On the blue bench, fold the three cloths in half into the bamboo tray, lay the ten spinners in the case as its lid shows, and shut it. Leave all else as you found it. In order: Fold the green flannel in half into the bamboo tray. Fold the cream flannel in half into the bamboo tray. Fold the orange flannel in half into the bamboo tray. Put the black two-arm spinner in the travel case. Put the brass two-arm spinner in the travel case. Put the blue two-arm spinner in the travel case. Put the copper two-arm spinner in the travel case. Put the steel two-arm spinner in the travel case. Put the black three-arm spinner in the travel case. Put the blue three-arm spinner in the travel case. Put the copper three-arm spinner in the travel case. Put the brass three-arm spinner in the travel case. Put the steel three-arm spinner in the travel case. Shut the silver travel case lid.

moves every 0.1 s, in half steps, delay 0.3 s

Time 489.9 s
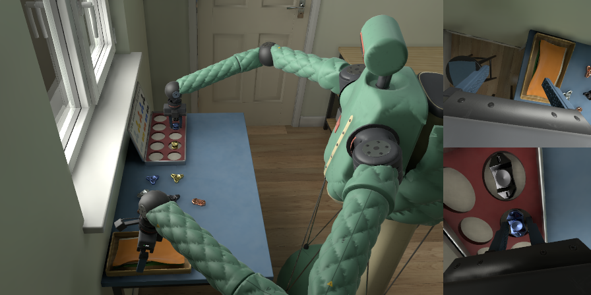C539 R453801663500600500600500506036e571711697 L449755432474597499495500600110e558702348

R505458484500496500500
R511460468500492500500e488486494
R514468451500488500500
R520480435500482500500
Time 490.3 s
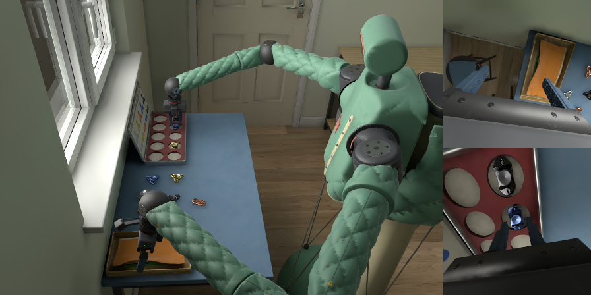C539 R453793662500600501600500507036e572709698 L449755432474597499495500600110e558702348

R523486423498478500500
R527492413498476500500
R527496409500476500503e473504481
R527498407500474500500e467502477
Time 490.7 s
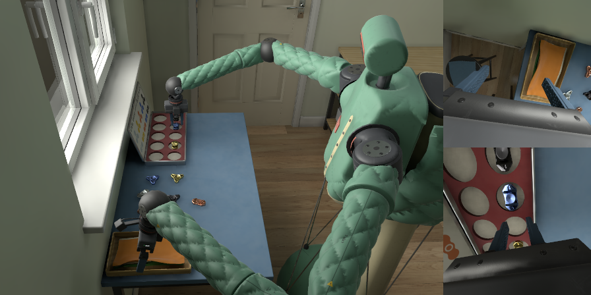C539 R457789648500600500598500520036e571707698 L449755432474597499495500600110e558702348

R527498411500474500500e469508477
R527500411500476500500e465512473
R527498409498476500500e463510471
R527496411498474500500e465512471
